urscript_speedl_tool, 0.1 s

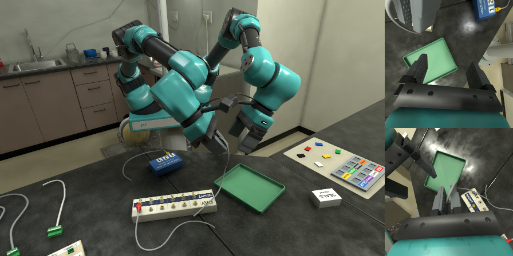R 60 330 511, 63 77 -10, -27 9 -96, 10. L 126 349 577, -51 86 -8, -15 0 99, 84. Camera 492, -2 47 88, 100 3 0

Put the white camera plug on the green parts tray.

speedl(in_tool([0.057, -0.086, 0.206, 0.01, 0.02, 0.08]), a=5) # right
rq_move(255) # right
speedl(in_tool([-0.084, 0.143, -0.167, 0.00, 0.00, 0.00]), a=5) # left
rq_move(28) # left
